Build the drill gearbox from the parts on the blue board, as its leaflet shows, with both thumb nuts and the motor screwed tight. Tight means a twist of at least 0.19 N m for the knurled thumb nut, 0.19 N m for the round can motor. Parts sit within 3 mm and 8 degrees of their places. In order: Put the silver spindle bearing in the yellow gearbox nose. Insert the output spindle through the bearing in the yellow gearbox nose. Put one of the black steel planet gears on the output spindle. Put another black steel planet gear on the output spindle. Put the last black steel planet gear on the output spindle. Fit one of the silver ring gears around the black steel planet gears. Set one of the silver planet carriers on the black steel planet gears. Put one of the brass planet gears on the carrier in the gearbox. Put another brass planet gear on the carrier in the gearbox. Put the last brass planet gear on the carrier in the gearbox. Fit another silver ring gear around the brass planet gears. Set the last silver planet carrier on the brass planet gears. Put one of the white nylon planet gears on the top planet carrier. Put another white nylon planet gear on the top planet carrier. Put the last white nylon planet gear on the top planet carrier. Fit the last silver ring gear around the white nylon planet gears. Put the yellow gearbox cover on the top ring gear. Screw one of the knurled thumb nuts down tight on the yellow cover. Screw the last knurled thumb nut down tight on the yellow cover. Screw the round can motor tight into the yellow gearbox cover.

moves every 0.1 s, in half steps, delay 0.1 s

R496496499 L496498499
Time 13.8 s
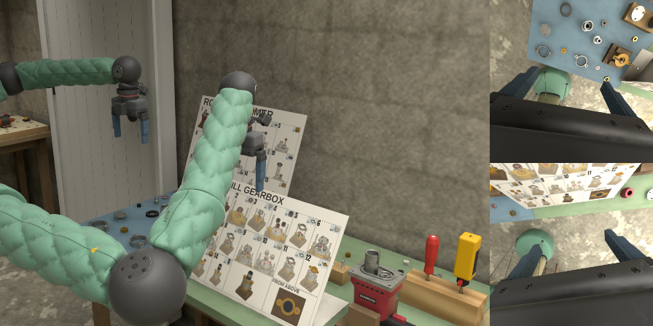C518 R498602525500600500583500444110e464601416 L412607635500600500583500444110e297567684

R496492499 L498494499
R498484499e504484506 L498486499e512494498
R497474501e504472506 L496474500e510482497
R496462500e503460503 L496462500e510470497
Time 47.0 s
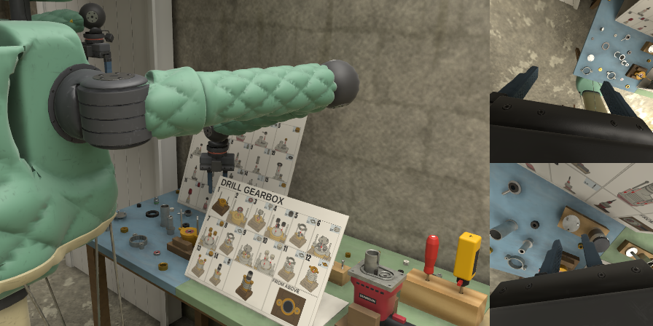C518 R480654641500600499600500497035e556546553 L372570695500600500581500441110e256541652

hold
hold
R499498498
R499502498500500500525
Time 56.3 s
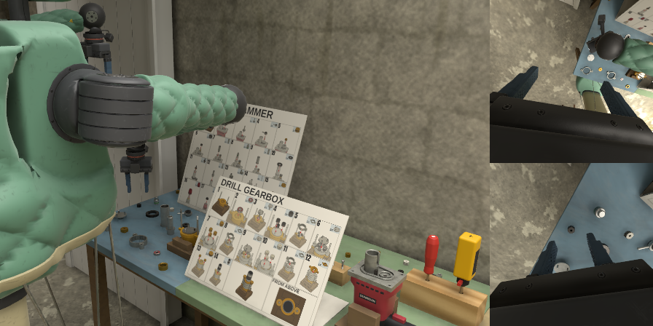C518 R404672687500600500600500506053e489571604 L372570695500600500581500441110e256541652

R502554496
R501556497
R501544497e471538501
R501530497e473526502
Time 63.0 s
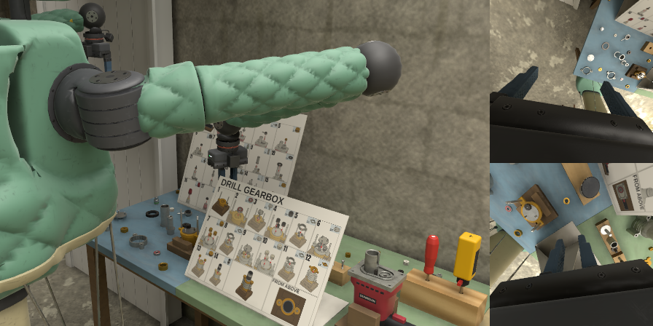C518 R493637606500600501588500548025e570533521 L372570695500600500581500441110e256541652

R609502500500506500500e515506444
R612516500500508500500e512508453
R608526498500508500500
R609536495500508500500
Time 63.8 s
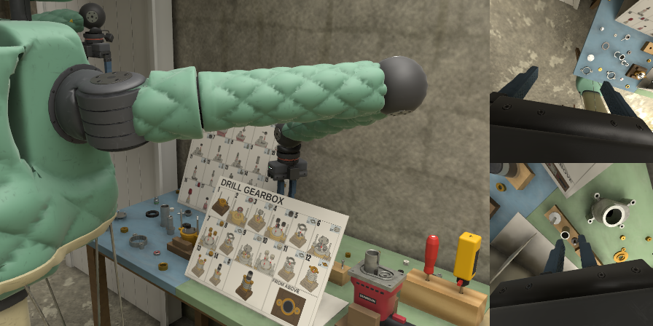C518 R537647605500600500592500540025e576538497 L372570695500600500581500441110e255541652

R601544474e504528476
R601542470e503528475 Le513506511
R600536465e503522470
R599538459e502526473
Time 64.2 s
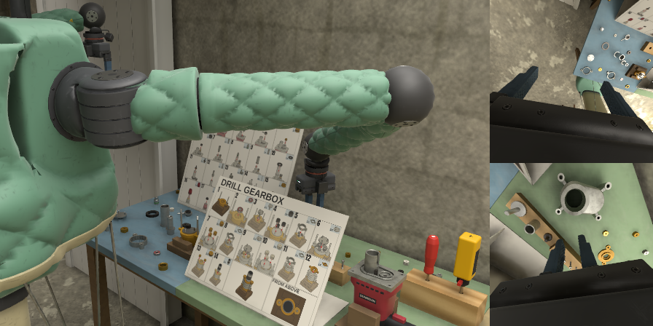C518 R558656600500600500592500540025e577542490 L372570695500600500581500441110e255540652

R603530457e502522473
R598528457e501516478
R599532452e501520478
R597528451e501522478
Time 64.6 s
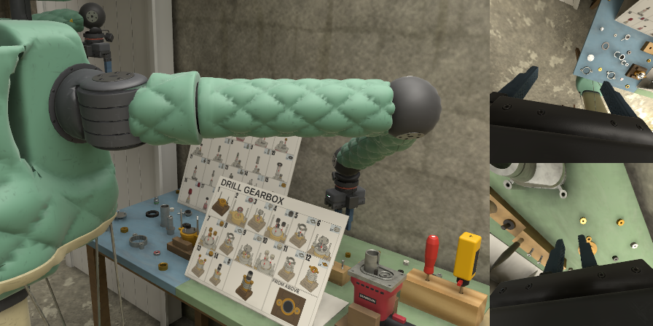C518 R579664592500600500592500540025e577545481 L372570695500600500581500441110e255541652

R596524450e501516486
R595528448
R596528447
R594530446
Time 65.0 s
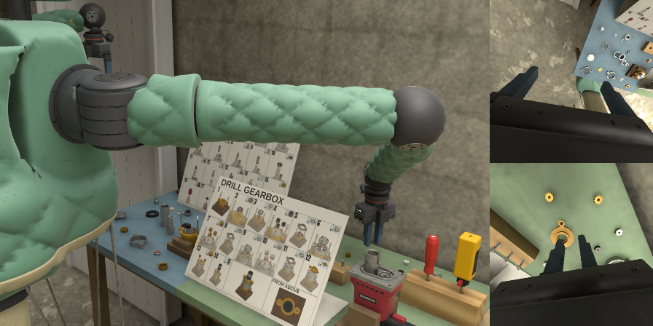C518 R599670581500600500592500540025e577549475 L372570695500600500581500441110e255541652

R583532452e499522503
R567536460e500522516
R545530473e501522521
R520514486e501512521
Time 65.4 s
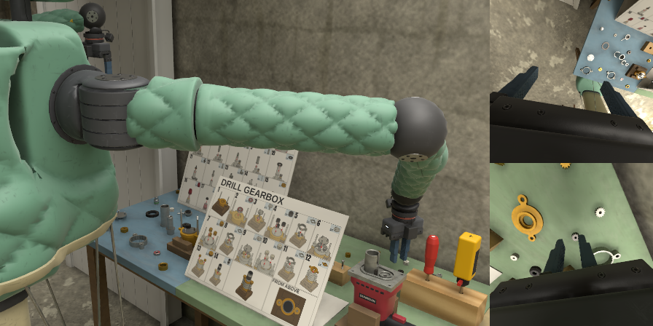C518 R615678572500600500592500540025e577553472 L372570695500600500581500441110e255542652

Re500506516
hold
hold
hold
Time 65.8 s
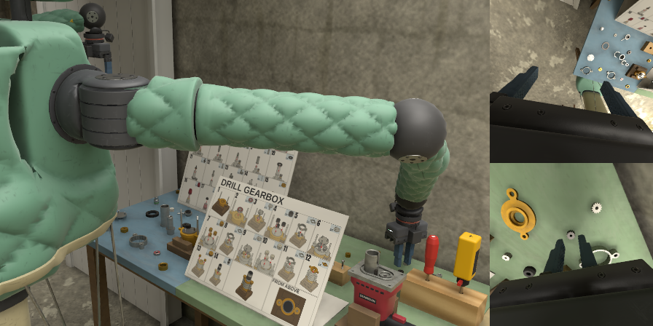C518 R616679571500600500592500540025e577554472 L372570695500600500581500441110e255541652

hold
R497498499
hold
R497496499
R497496499
hold
R499498498500500500506
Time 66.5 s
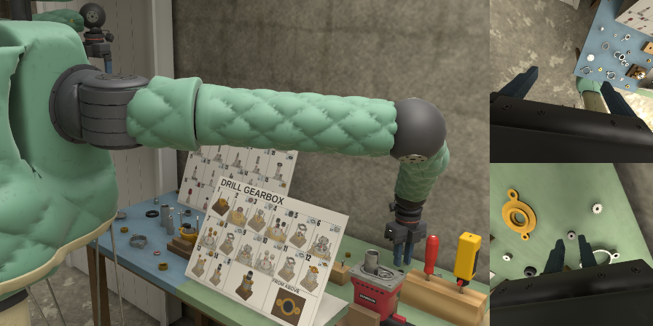C518 R616679572500600500592500540025e577554472 L372570695500600500581500441110e255541652

R499514498
R499532498
R499538498
R500528500
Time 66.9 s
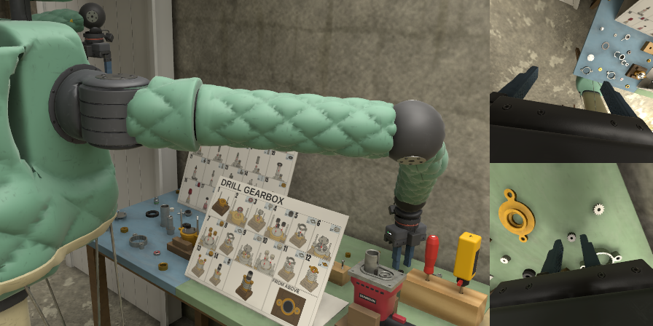C518 R616682571500600500592500540031e577555474 L372570695500600500581500441110e255541652

R500514500
R497502499
hold
hold
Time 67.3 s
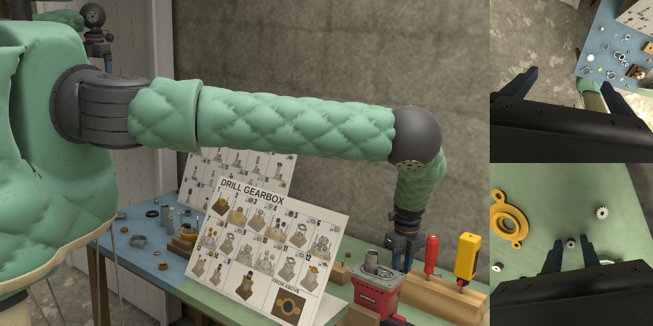C518 R616687572500600500592500540031e577558475 L372570695500600500581500441110e255541652

R499496498500500500469
hold
hold
hold
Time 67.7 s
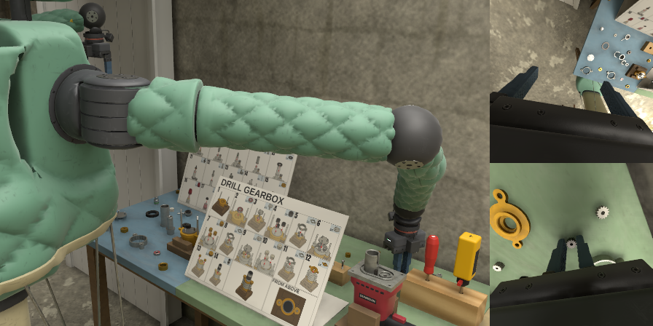C518 R616687572500600500592500540015e577558475 L372570695500600500581500441110e255541652

R498496497
R491480501
R480460505
R455444518e501476502
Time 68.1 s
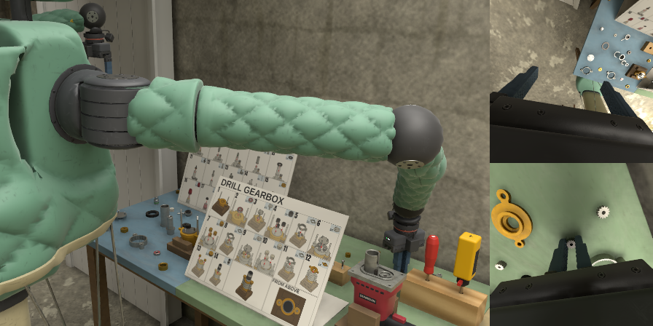C518 R615685572500600500592500540015e577557475 L372570695500600500581500441110e255541652

R428440527e501472506
R408442534e502476515
R404448534e501480518
R403452537e502480522
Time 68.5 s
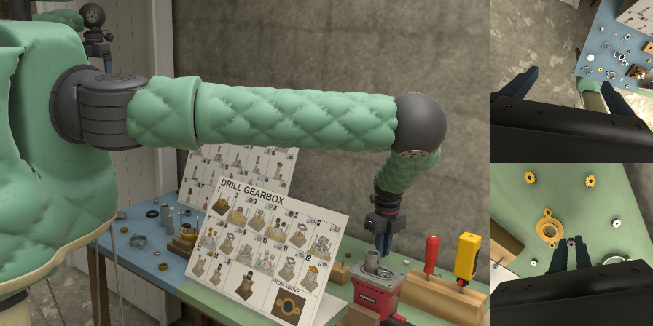C518 R600673578501600500592499540015e577551472 L372570695500600500581500441110e255542652

R403452537e501484529
R402456535e501486532
R403456537e501486537
R402456538e501486544 Le509496507
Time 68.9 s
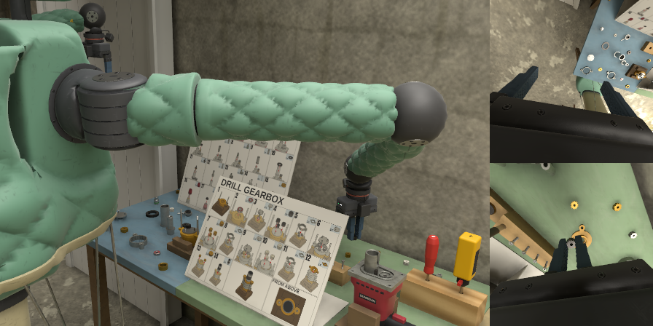C518 R581664586500600500592499540015e577547474 L372570695500600500581500441110e256541652

R402458538e500486547
R401460536e499488552 Le511508510
R403460537e498484555
R405464536e497488558
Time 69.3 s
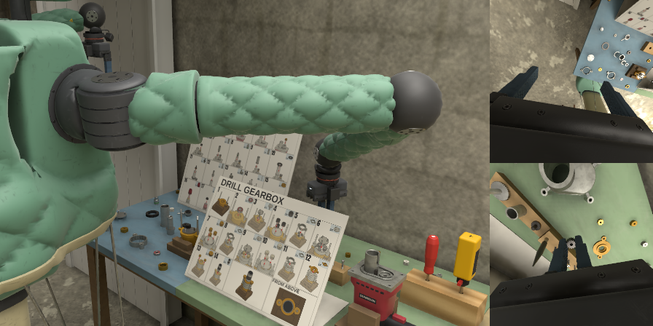C518 R560656594500600500592499540015e577543481 L372570695500600500581500441110e255541652

R403462537e495488566
R400462539e494486571
R401468536e492490572
R401470536e490494576
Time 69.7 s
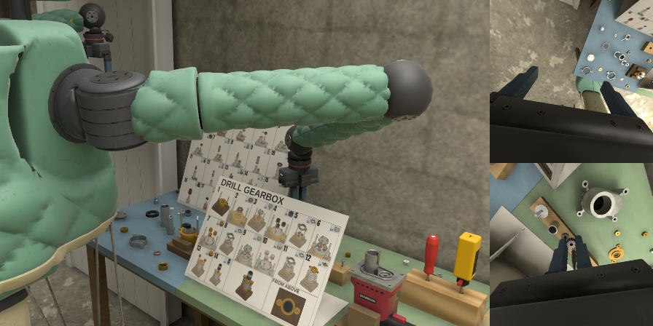C518 R540649602501600500592499540015e577539492 L372570695500600500581500441110e255541652

R399470537e487490580
R400472535e484490582
R396474532e480490587
R394476526e479494582
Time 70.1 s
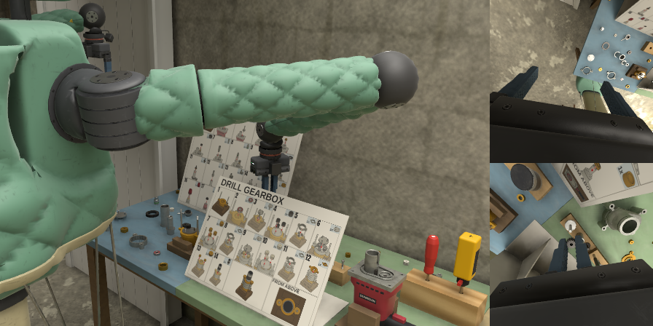C518 R519644610500600500592500540015e574536506 L372571695500600500581500441110e255541652

R392478523e476496584
R392482514e473498584
R390486503e473500579
R392490490e473504572
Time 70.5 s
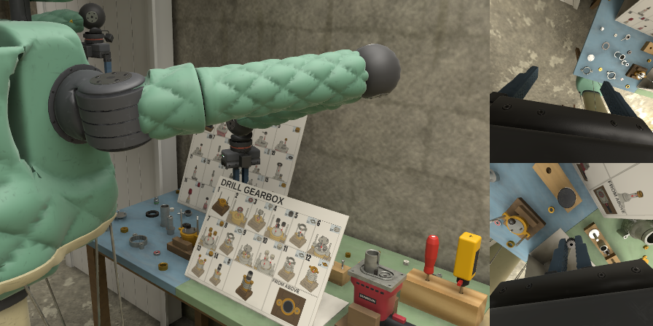C518 R497640615501600500592499540015e570534522 L372570695500600500581500441110e256542652

R392500476e473512568
R398514463e474518562
R408530455e477530556
R427554455e480546549
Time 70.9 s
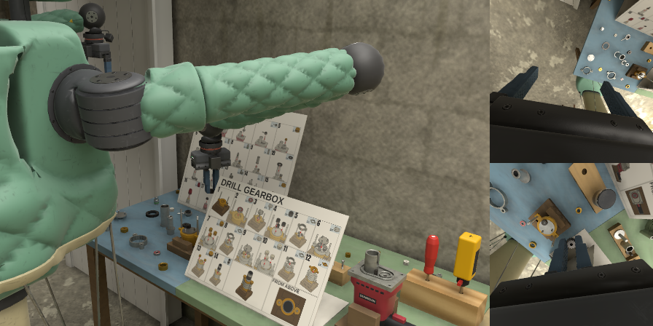C518 R475641610501600500592499540015e565535535 L372570695500600500581500441110e256541652

R444576461e481556546
R466578474
R484570484
R496542493
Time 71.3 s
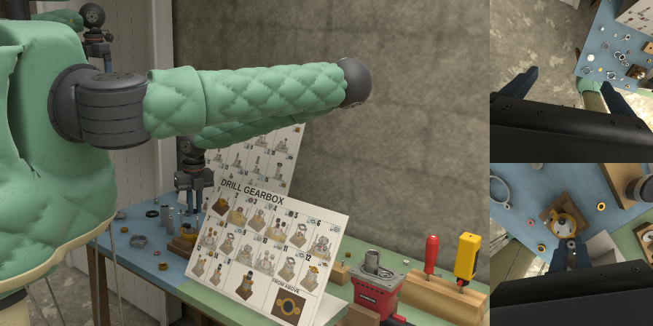C518 R465656603500600500592500540015e561544543 L372570695500600500581500441110e256541652

hold
R501500497
hold
hold
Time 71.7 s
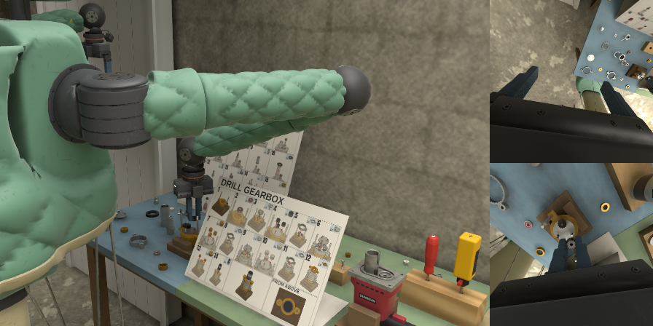C518 R464660603500600500592500540015e561549544 L372570695500600500581500441110e256541652

hold
R502498496
hold
R502498496
hold
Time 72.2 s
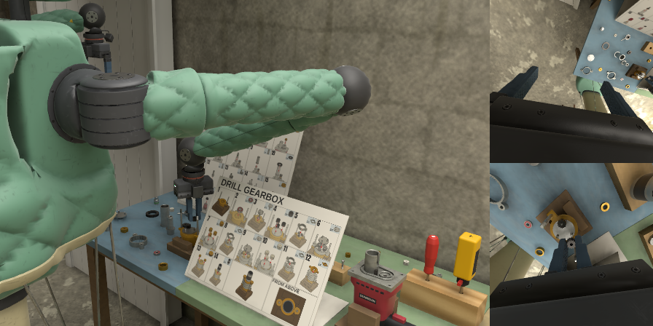C518 R465661603500600500592500540015e561549544 L372570695500600500581500441110e256541652

hold
hold
R499516498
R499534498
R501534497
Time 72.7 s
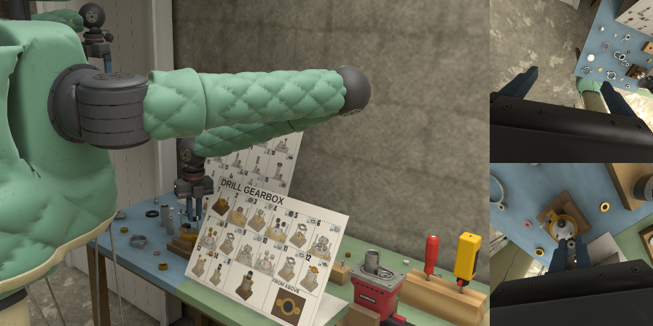C518 R465662603500600500592500540015e561550544 L372570695500600500581500441110e256541652

R502520499e495512510
R501514497
R499514498
R501508497
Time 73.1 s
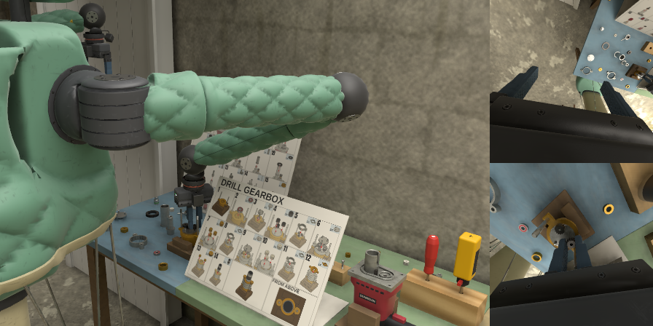C518 R465668603500600500592500540015e560553546 L372571695500600500581500441110e256542652

hold
R501498497
hold
R501498497500502500510
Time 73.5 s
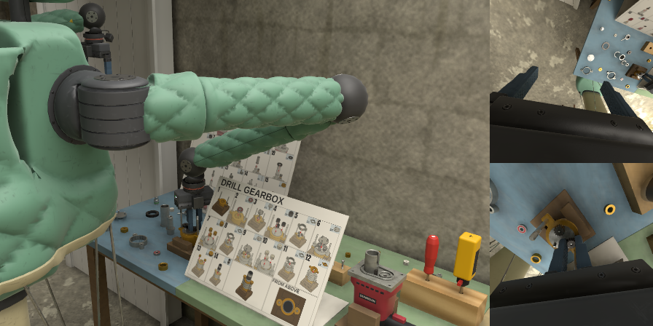C518 R465669603500600500592500540015e560554546 L372570695500600500581500441110e256542652

hold
hold
hold
R499494498
R501478497
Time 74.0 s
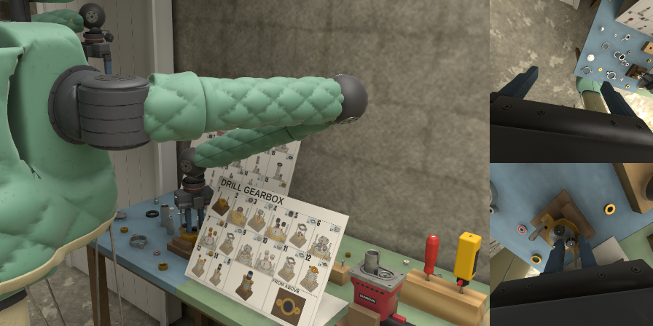C518 R465669603500600500592500539025e560554546 L372570695500600500581500441110e256542652

R502454499
R504424500e505452490 Le510500508
R510400501e510434482
R519390505e511432475
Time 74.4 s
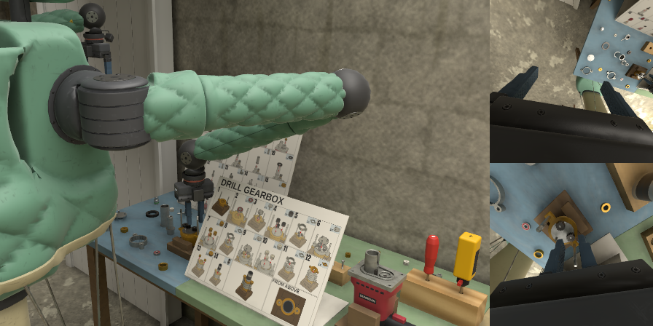C518 R465661603500600500592500539025e561549544 L372570695500600500581500441110e256542652

R527392507e514434466
R541392510e515434458
R552396509e517438448
R563404504e518448440
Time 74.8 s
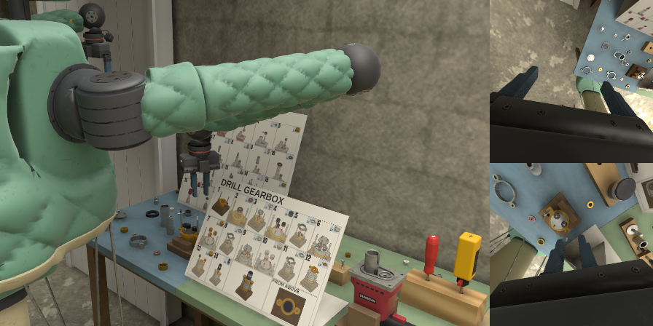C518 R471638605500600500592500539025e564534536 L372570695500600500581500441110e256541652

R574412500e522460428
R584420492500502500500e521464422
R588432480500506500500e521474415
R594440467500512500500e523484402
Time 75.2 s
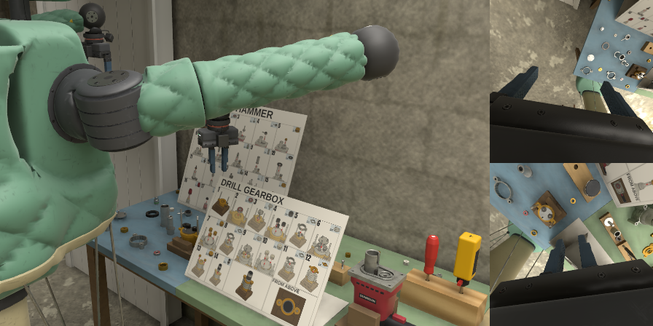C518 R485621605500600500592500539025e569524520 L372570695500600500581500441110e256542652

R593452453500518500500e523496395
R591462438500520500500e518500391
R588468429499520498500e515506389
R583476420499520498500e512512381
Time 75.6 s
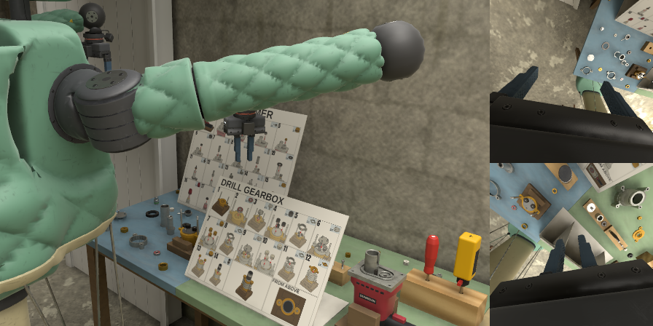C518 R504610597499600501596500529025e574521496 L372570695500600500581500441110e256542652

R577482414500520500500e504520383
R575488411500520500500e501528378
R571494408500520500500e495534379
R567498406499520498500e489534381
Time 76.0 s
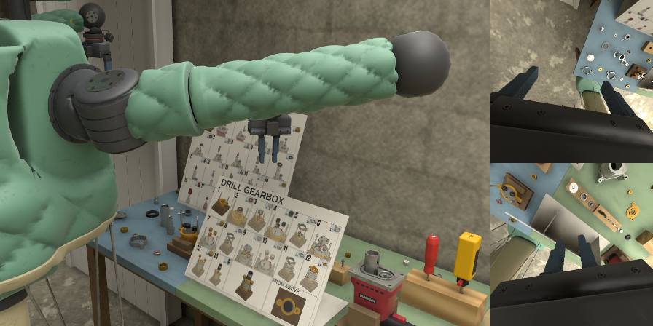C518 R520606580500600501599500515025e575525468 L372570695500600500581500441110e256542652

R567500402499520498500e482540380
R564504401497520499500e478544378
R562506402498520501500
R561512403500520500500
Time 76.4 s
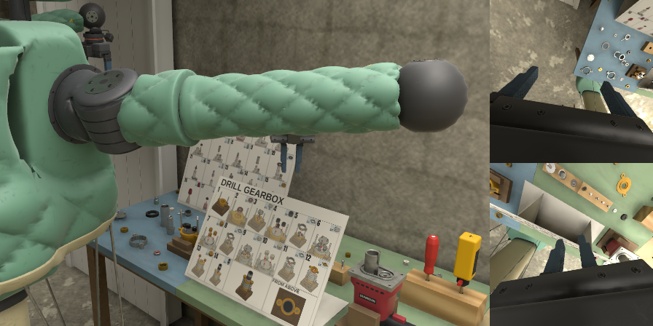C518 R534607561500600500600500500025e571534440 L372570695500600500581500441110e256542652

R561514400499520498500
R557516400499520498500
R556520403500520500500
R553524403500520500500
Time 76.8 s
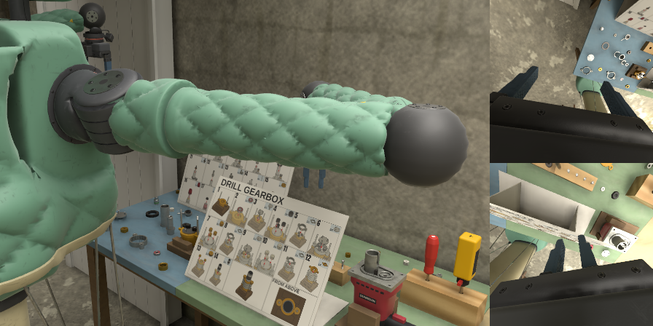C518 R547610541500600501599500486025e561547415 L372570695500600500581500441110e256542652

R553526403499520498500e440552415
R553530403499520498500e437550419
R553534405500520500500e437548430
R552540408498520501500e440542436
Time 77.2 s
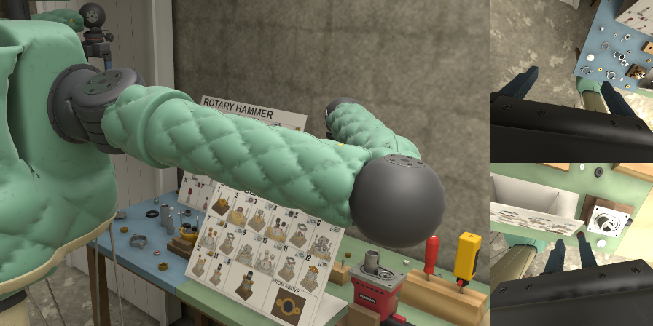C518 R558616521500600501596500472025e547559394 L372570695500600500581500441110e256542652

R550546409499520498500e441536444
R547554411499520498500e443528448
R543558416499518498500e449524458
R541568421499520498500e456520466
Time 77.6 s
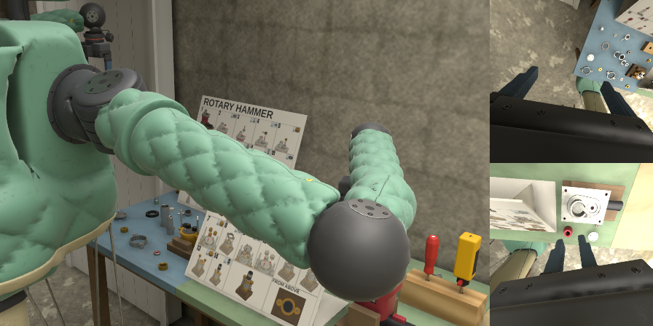C518 R569626502500600501591501458025e533567381 L372570695500600500581500441110e256542652

R538574428500520500500e465512472
R534584433500520500500e470510478
R529590440499520498500e481510488
R525596452499520498500e492504495
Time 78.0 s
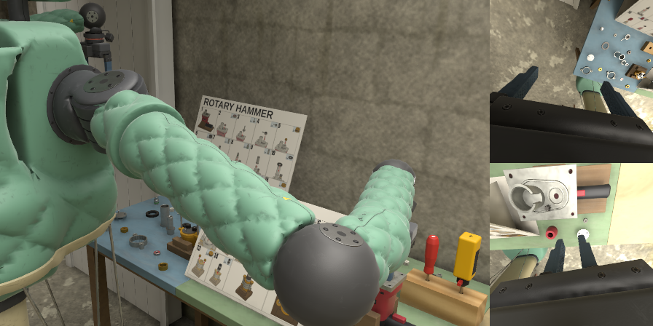C518 R577642487499600500584501446025e523571373 L372570695500600500581500441110e256542652

R520602460500520500500e512480504
R513604471500516500500e530462515
R508604479499510498500e551444530
R504590488501506497500e562434542
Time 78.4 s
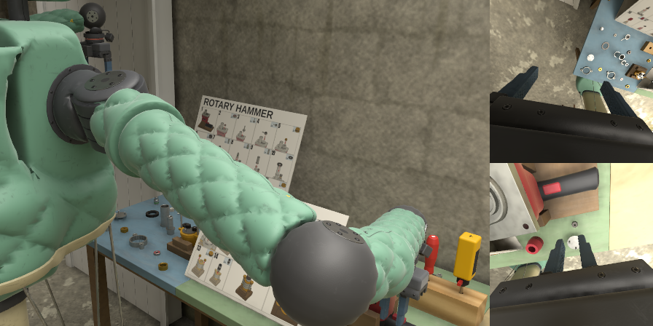C518 R582663478499600500576501435025e524568373 L372570695500600500581500441110e256542653

R500574493e559444544
R498538497e537470531
Re516490516
R497498499
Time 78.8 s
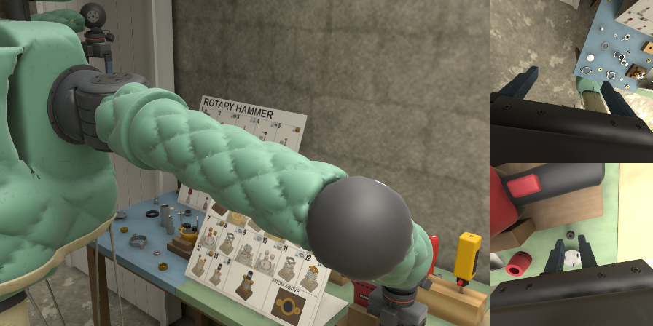C518 R583679477500600500574500433025e534558380 L373570695500600500581500441110e256542653

hold
hold
hold
hold
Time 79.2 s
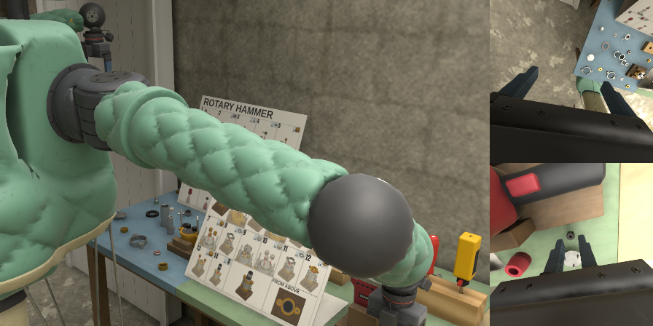C518 R582679477500600500574500433025e534558380 L372570695500600500581500441110e256541652

R497496499
R496494500
hold
hold
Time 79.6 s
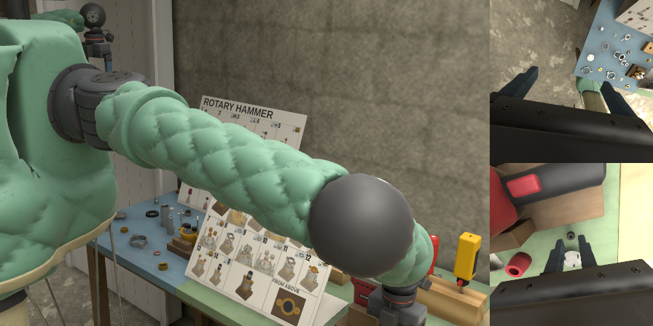C518 R582679477500600500574500433025e534558380 L372570695500600500581500441110e256541652

hold
R497516499500500500506e526486524
R497534499e537480534
R497536499e538480536
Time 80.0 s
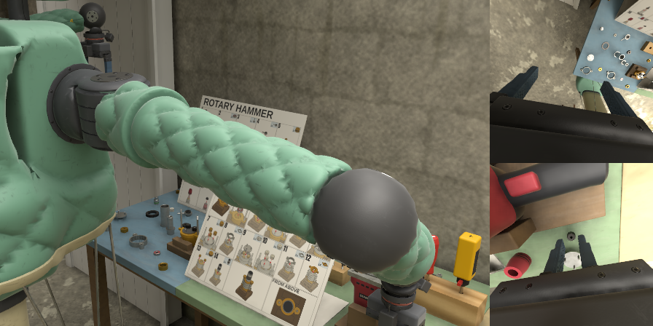C518 R582681477500600500574500433025e535557381 L372570695500600500581500441110e256542652

R499526498
R496514498
hold
hold
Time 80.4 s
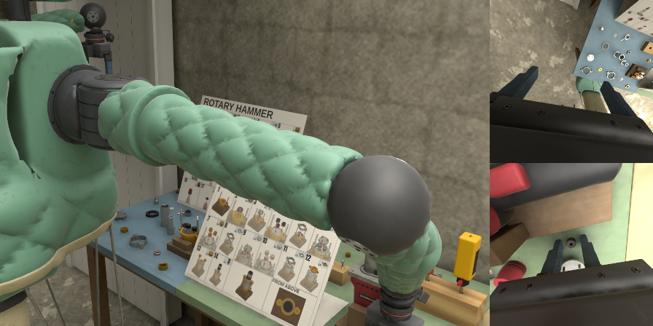C518 R582687477500600500574500433031e540554386 L372570695500600500581500441110e256542652

hold
hold
hold
R500496500500500500469
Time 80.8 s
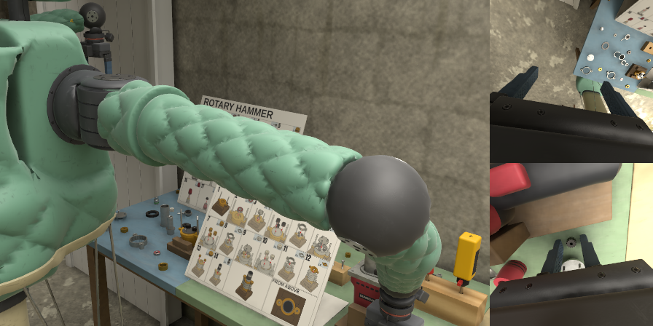C518 R582687477500600500574500433031e540554386 L372570695500600500581500441110e256542652

hold
hold
R497498499
hold
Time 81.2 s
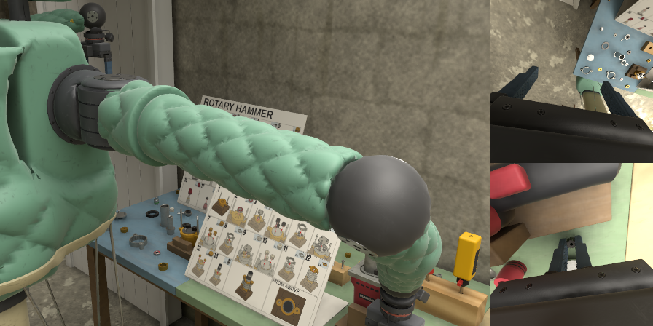C518 R582687477500600500574500433014e540554386 L372570695500600500581500441110e256542652

hold
R497480499
R497448499e491482489
R498414501e475482473
R497394502
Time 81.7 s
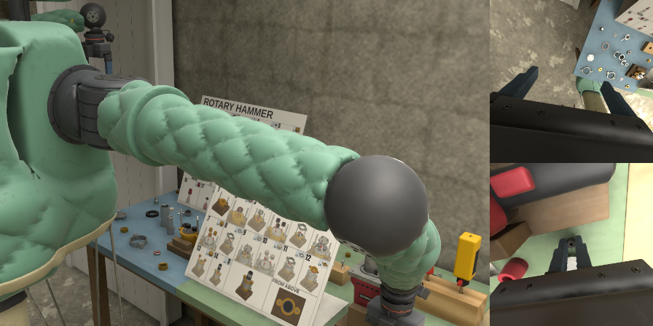C518 R582682477500600500574500433014e538553384 L373570695500600500581500441110e256542652

R494382506
R493378509e464498468
R490384515e476500479
R486388523e486500488
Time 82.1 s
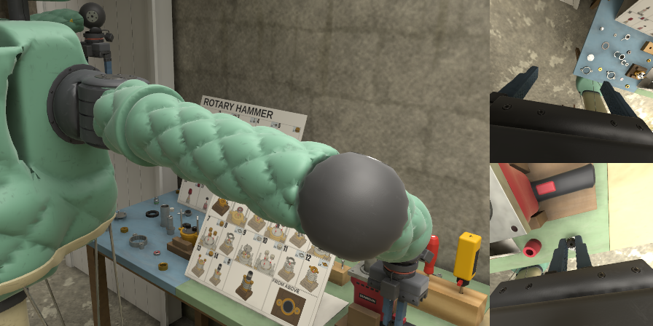C518 R582660478500600500574500433014e529551376 L372570695500600500581500441110e256542652

R478392534e495502496 Le505498504
R471394545e506508506
R462404558e522500517
R452420568e536502529 Le505500504
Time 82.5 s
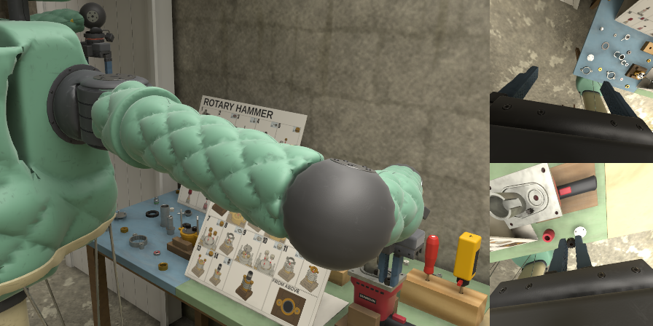C518 R578637485500600500574500433014e526551373 L372570695500600500581500441110e256541653

R443430581e546502538
R439440585e555498549
R437452585e560500557
R433456587e564500564
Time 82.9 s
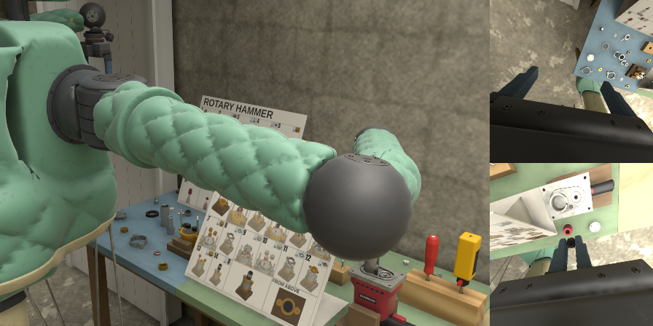C518 R568623500500600500574500433014e534551379 L372570695500600500581500441110e256541652

R431460588e568494571
R429464587e569494580
R428468585
R425474585
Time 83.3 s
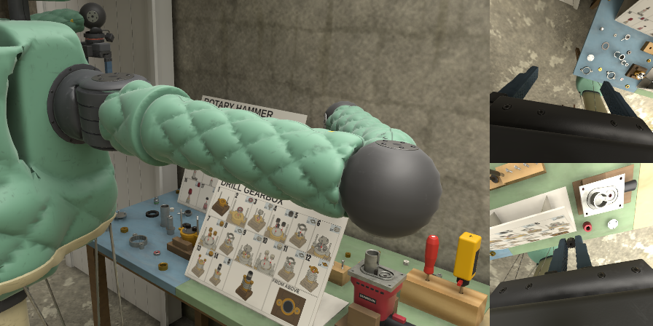C518 R554615519500600500574500433014e546551393 L372570695500600500581500441110e256541652

R423476586
R422478587
R421482582
R420484581
